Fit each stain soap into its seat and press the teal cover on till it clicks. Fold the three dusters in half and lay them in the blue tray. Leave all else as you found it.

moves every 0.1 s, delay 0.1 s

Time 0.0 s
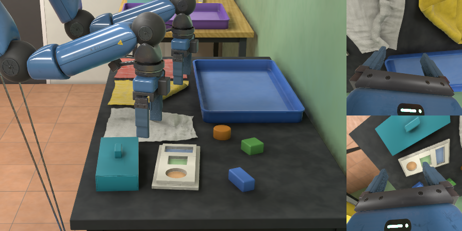C523 R489637553500600500526500597094e413600565 L510644667500600500526500597094e432604673

hold
B502499503
B506498510
B511496520
B517494530
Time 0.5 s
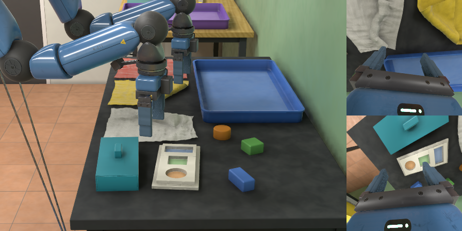C523 R491636555500600500524500597094e414600565 L510644669500600500524500597094e433604673

B523492538
B527491544
B529491550
B531490554
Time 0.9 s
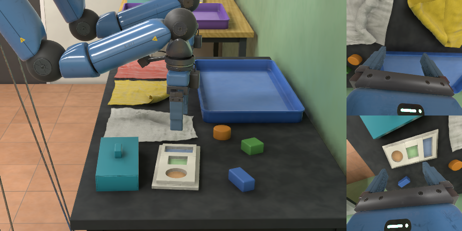C523 R512637567500600500510500600094e435600567 L514644683500600500510500600094e436604677

B532490555
B532490554
B530491552
L500500500 B528491549
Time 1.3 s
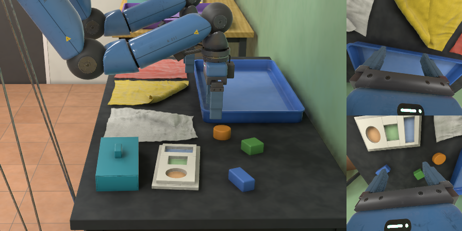C523 R530637584500600500495500600094e452600571 L516644698500600500495500600094e439604680

B525492543
B520493535
B515495526
B509496517
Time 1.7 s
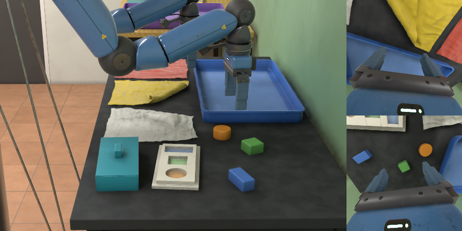C523 R545637600500600500482500598094e471600578 L515645712500600500482500598094e442604684

B504498508
hold
hold
R499499500
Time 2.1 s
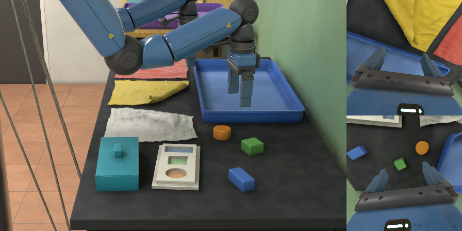C523 R546637602500600500481500598094e472600579 L515644713500600500481500598094e442604685

hold
hold
R497506507500501500485 L493500495
R493513515500503500500 L484498490500501500500
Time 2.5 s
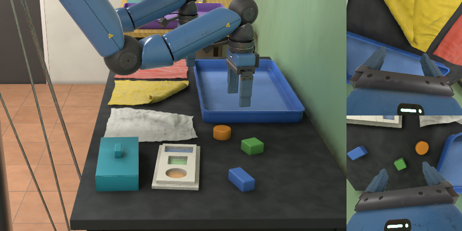C523 R546637602500600500481500598094e472600579 L515644713500600500481500598094e442604685

R488521523500505500500 L473497484500503499500
R485527529500506500500 L466497480501503498500
R485530531500506500500 L462498477501503497500
R487530528500506500500 L461498475501503496500
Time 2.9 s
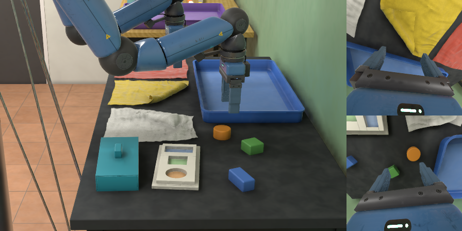C523 R540647613499600499488500599079e469601582 L502643705502600501484500599094e432609680

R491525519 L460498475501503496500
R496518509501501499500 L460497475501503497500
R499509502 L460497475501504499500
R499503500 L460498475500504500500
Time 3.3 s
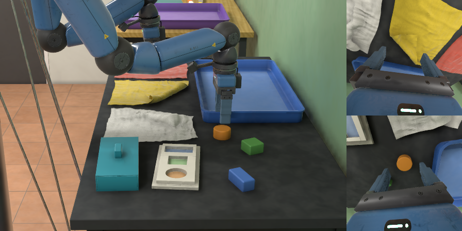C523 R537657620500600500493500600079e466602584 L482642693508600503490498600094e406613671

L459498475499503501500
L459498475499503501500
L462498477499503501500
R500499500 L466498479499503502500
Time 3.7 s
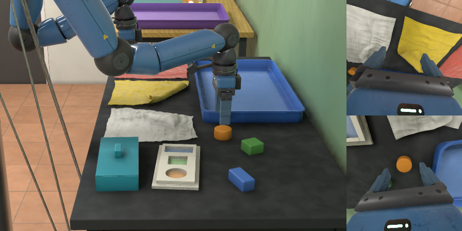C523 R537658620500600500493500600079e466602584 L467641683508600502494499600094e391611667

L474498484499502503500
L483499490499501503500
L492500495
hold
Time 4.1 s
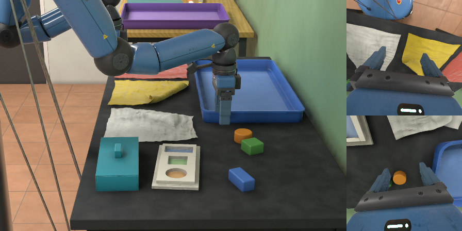C523 R537657620500600500493500600079e466602584 L456641677504600501497500600094e379608667

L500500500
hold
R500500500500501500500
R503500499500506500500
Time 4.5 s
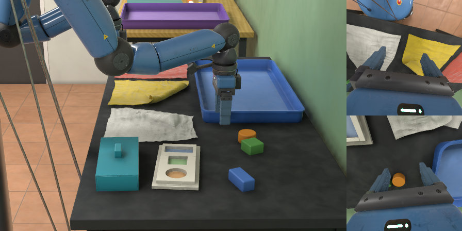C523 R537658620500600500493500600079e466602584 L456641677504600500497500600094e379608667

R507501497500511500500
R509502496500515500500
R510502496500517500500
R510502496500517500500
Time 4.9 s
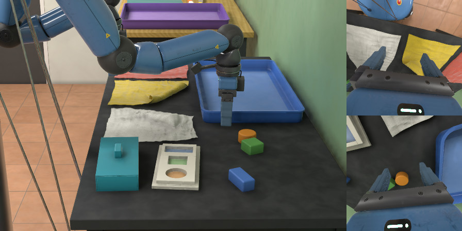C523 R540658619500600500511500599079e468601584 L456641677504600500497500600094e379608667

R510501495500517500500
R510501495500518500500
R510502496500518500500
R510502496500517500500
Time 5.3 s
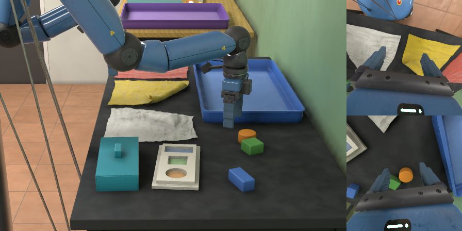C523 R545659617500600500538500593079e471599585 L456641677504600500497500600094e379608667

R511501496500517500500
R510502495500517500500
R510503495500517500500
R509509496500515500500
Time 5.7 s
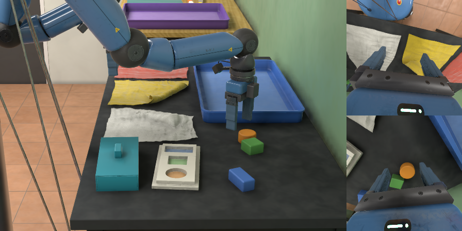C523 R549660615500600500560500580079e475597585 L456641677504600500497500600094e379608667

R507516497500512500500
R504518499500507500500
R501517500
R499510500
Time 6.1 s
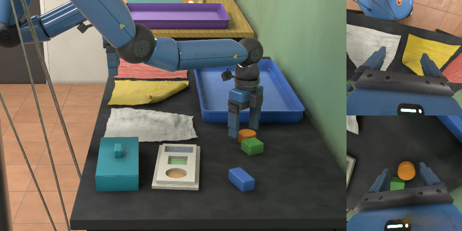C523 R552667614499600500572501570079e479594585 L456641677504600500497500600094e379608667

hold
hold
R500500500
R500500500500500500462
hold
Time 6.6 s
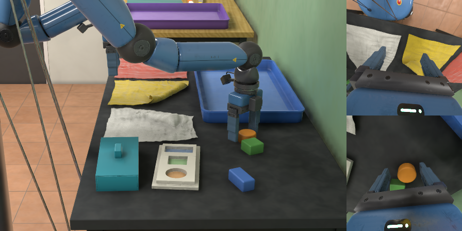C523 R552669614499600500572500570079e479594585 L456641677504600500497500600094e379608667

hold
hold
hold
hold
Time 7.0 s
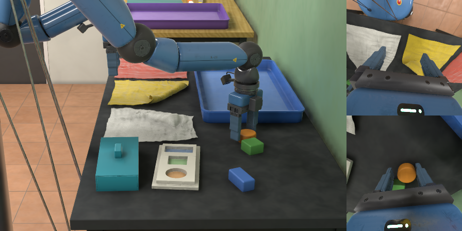C523 R552669614499600500572500570052e479594585 L456641677504600500497500600094e379608667

hold
hold
hold
R500500500500500500490
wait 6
R498490498500499500500
R496480494500498499500
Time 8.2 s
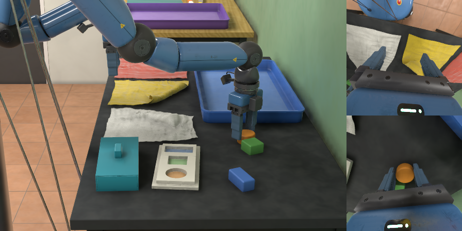C523 R552668614499600500572501570048e479594585 L456641677504600500497500600094e379608667

R490470487500496499500
R483466480500493500500
R476473471500490500500
R470484464499487501500
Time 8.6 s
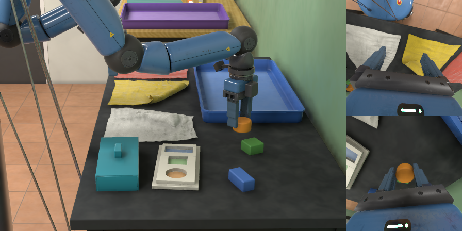C523 R547655607501600500565499576048e472600581 L456641677504600500497500600094e379608667

R467494460499485501500
R467499459500484500500
R466500459500484500500
R466500460499485501500
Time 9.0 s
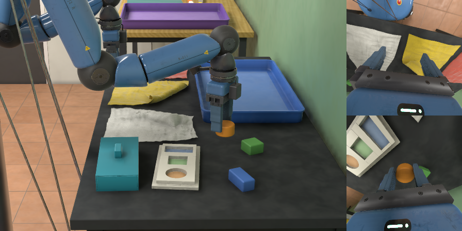C523 R532653590501600501547499588048e457608573 L456641677504600500497500600094e379608667

R467500460499485501500
R467501459499484500500
R466501459499484500500
R467502460500485501500
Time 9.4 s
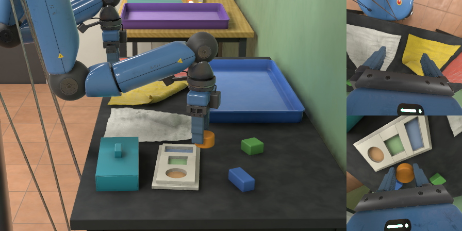C523 R516653570501600500522500598048e437612566 L456641677504600500497500600094e379608667

R470508463500487501500
R474516468499489500500
R483519480499494500500
R492517490499498500500
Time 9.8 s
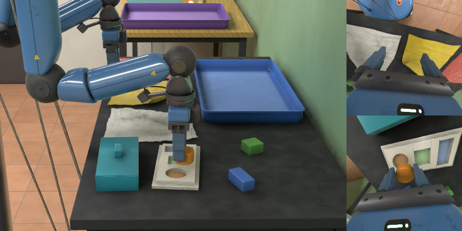C523 R505657557500600500507500600048e428613565 L456641677504600500497500600094e379608667

R498510497
hold
hold
hold
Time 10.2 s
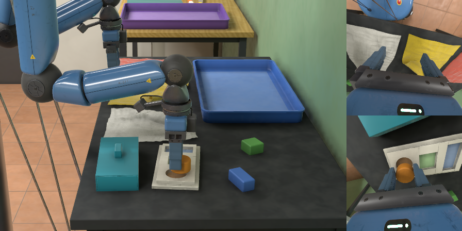C523 R504661556500600499506501600048e425613566 L456641677504600500497500600094e379608667

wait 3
R495501500501500500500
R491502500
R493501500
hold
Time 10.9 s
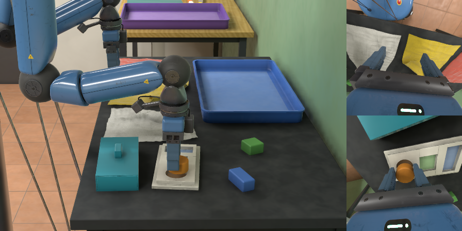C523 R502662556500600500506500600048e423612566 L456641677504600500497500600094e379608667

hold
hold
hold
R500501500
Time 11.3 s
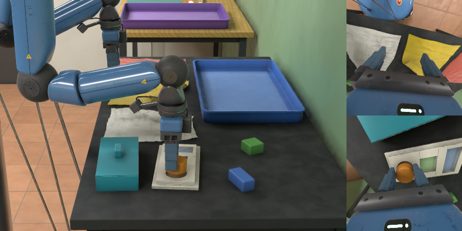C523 R502662556500600500506500600048e423612566 L456641677504600500497500600094e379608667

R499502500
R499503501
R500504501
R501505500
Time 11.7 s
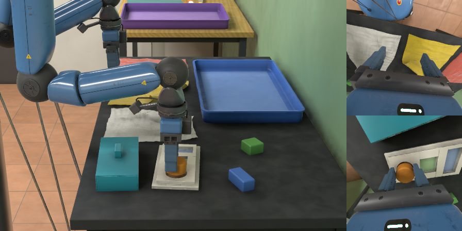C523 R501663556500600500506500600048e423612566 L456641677504600500497500600094e379608667

R500504500
R500504500
R500504500
R500504500
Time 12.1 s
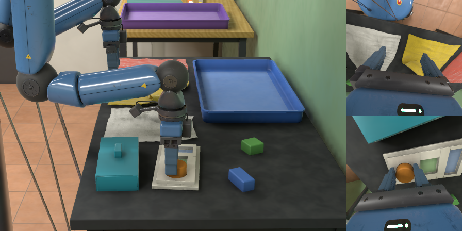C523 R502665556500600500506500600048e422612566 L456641677504600500497500600094e379608667

R500504500
hold
hold
hold
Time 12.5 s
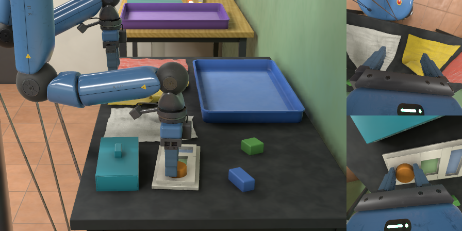C523 R502666556500600500506500600048e423612566 L456641677504600500497500600094e379608667

R500502500500499501515
R499500500
hold
R500499500
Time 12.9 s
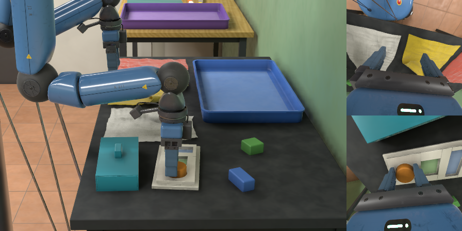C523 R502666556499600500505500600049e423612566 L456641677504600500497500600094e379608667

R502491500500502500500
R506481499500504500500
R514474498500509500500
R523472497500516500500
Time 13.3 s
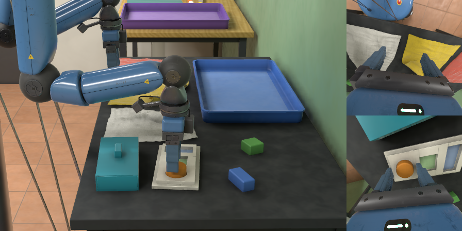C523 R503660556499600500510500600063e424613566 L456641677504600500497500600094e379608667

R532481496500523500500
R538493496500529500500
R539498496500531500500
R539499495500531500500
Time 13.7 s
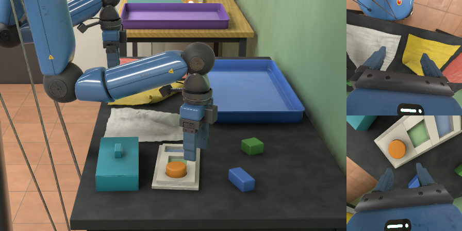C523 R520653554499600500551500586063e443611563 L456641677504600500497500600094e379608667

R539500495500530500500
R539500495500530500500
R536501496500528500500
R531504496500525499500
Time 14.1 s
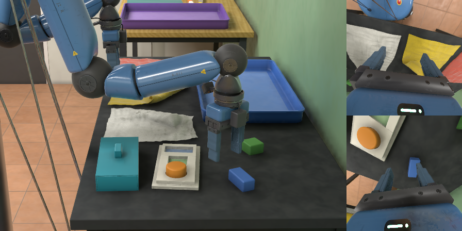C523 R535654552499600500581501559063e456608562 L456641677504600500497500600094e379608667

R521509498500516499500
R511511499500508499500
R503507500
R500502500
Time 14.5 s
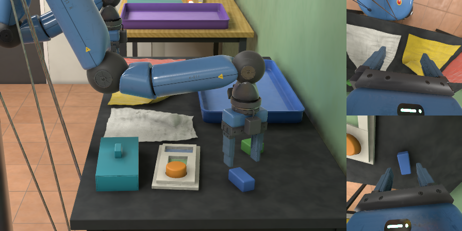C523 R543658551499600500591500541063e464605561 L456641677504600500497500600094e379608667

R500500500500500500500
R500500500
hold
hold
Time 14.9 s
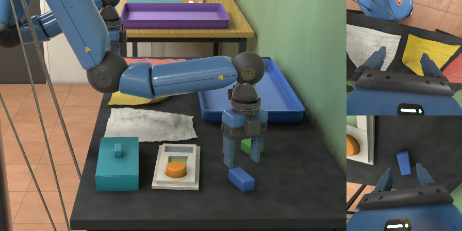C523 R543658551499600500591500541063e465605561 L456641677504600500497500600094e379608667

hold
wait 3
R499499500
hold
hold
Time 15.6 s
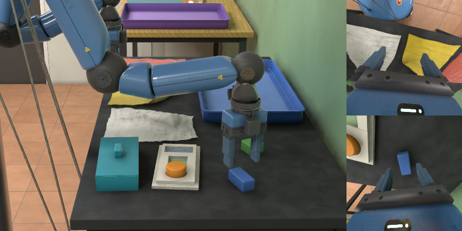C523 R543658551499600500591500541063e464605561 L456641677504600500497500600094e379608667

hold
R500507500
R501514500
R501518499
R500519499
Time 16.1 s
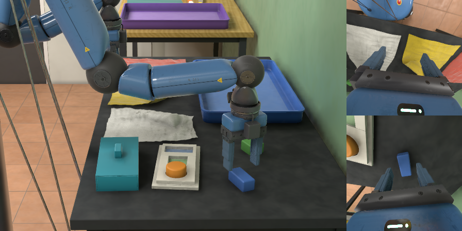C523 R543661551499600500591501541063e464605561 L456641677504600500497500600094e379608667

R500517500
R500513500499500499500
R500507500
hold
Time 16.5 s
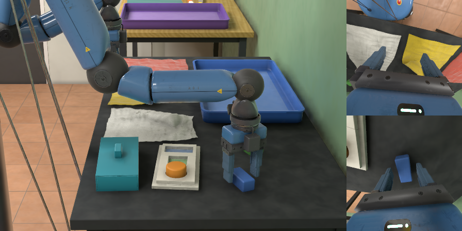C523 R543668551500600500591500541063e464605561 L456641677504600500497500600094e379608667

hold
R500499500500500500463
hold
hold
hold
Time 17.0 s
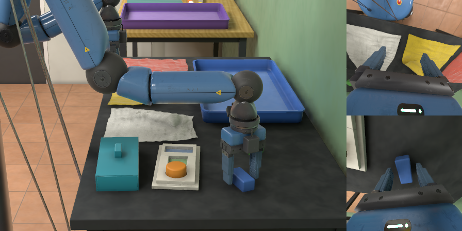C523 R543669551500600500591500541049e464605561 L456641677504600500497500600094e379608667

hold
hold
hold
hold
R498490502500499500490
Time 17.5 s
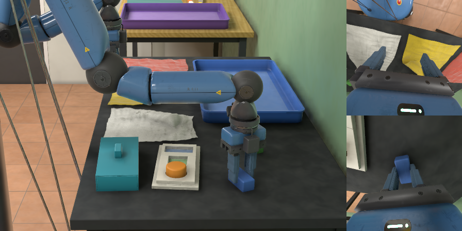C523 R543669551500600500591500541033e464605561 L456641677504600500497500600094e379608667

R495478505501497500500
R489469512501492500500
R481465519500486500500
R472474528500478501500
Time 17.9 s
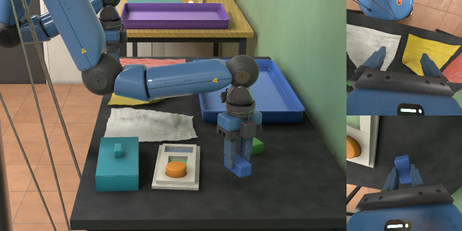C523 R540659555500600500587499549033e461606562 L456641677504600500497500600094e379608667

R466485535500471501500
R464494538500467500500
R463499538501466500500
R463500538501466501500
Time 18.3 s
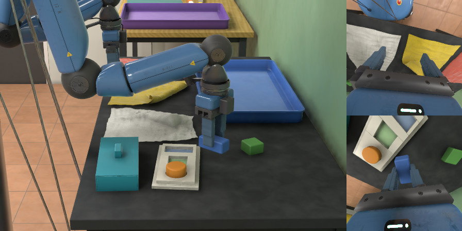C523 R525652570501600500558500581033e449610566 L456641677504600500497500600094e379608667

R464501537500467501500
R466508535500471500500
R471516531501476500500
R481519520501485501500
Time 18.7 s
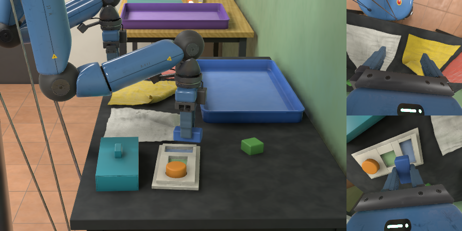C523 R510655585500600500515500599033e435612567 L456641677504600500497500600094e379608667

R491517509500494500500
R497511503
hold
hold
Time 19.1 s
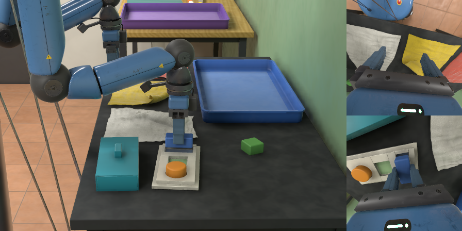C523 R506661589500600500506500600033e430613566 L456641677504600500497500600094e379608667

hold
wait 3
R500501501
R499503501500499501500
R499504501
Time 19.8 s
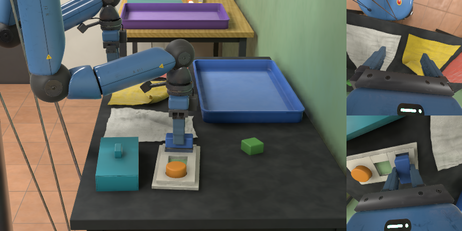C523 R506661590500600500506500600033e431613566 L456641677504600500497500600094e379608667

R500504501500500500500
R500505500
R500505500
R500504500
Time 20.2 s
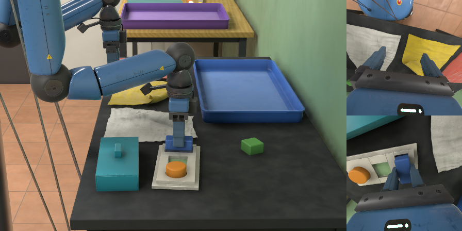C523 R506663590500600500505500600033e431613566 L456641677504600500497500600094e379608667

R500503500
R500504500
R500504500
R500503500
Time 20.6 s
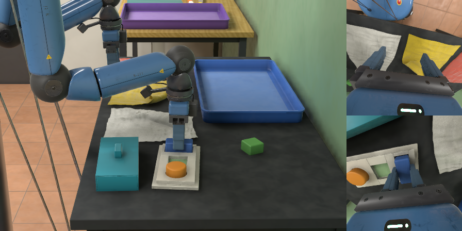C523 R506665590500600500505500600033e430613566 L456641677504600500497500600094e379608667

hold
hold
R500501500500500501540
R500500500500500501540
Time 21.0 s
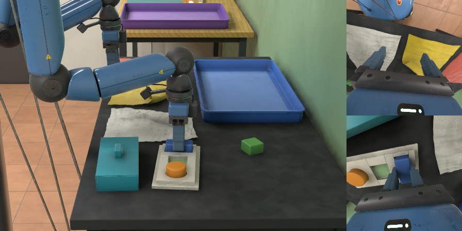C523 R506666590500600500506500600033e430613566 L456641677504600500497500600094e379608667

R500500500500500500540
R500499500501500500537
R501491500
R505482501500499500500
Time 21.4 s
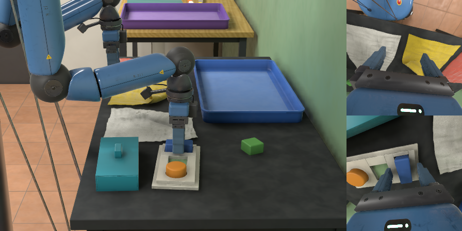C523 R506665590499600500506500600073e430613566 L456641677504600500497500600094e379608667

R514475502500496500500
R525472504500492500500
R537480506500489500500
R544491507500487500500
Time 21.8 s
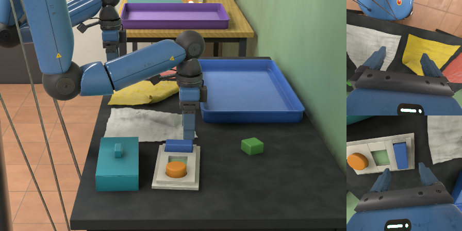C523 R517654591500600501495499600075e442611569 L456641677504600500497500600094e379608667

R547497508500486500500
R548499508500485500500
R548500507500485500500
R547500507500485499500
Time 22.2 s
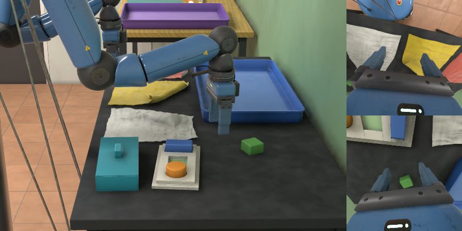C523 R535654595499600501475499597075e457608573 L456641677504600500497500600094e379608667

R544501507500486499500
R539504507500488499500
R526508504500493499500
R513511502500497499500
